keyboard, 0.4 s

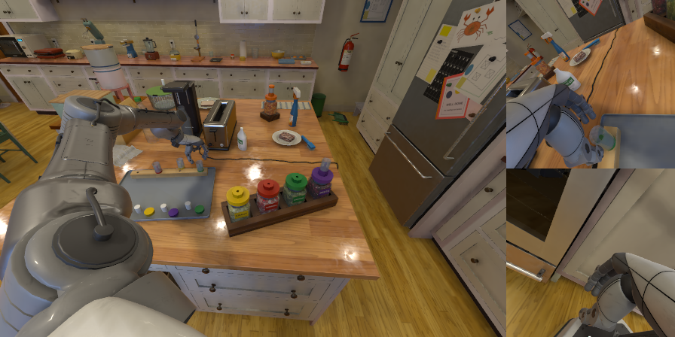R 221 1130 -328, 0 100 0, -23 0 -97, 30, tips 15 28 134, 25 74 135, 6 74 135, -11 74 131. L -268 585 765, 0 100 0, -76 0 -65, 47, tips 13 -19 134, 25 -82 135, 7 -82 135, -11 -43 71. Base. Head 35 40. Camera 1602, 0 65 76, 100 0 0

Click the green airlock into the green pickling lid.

R> x1 L> a1 f27
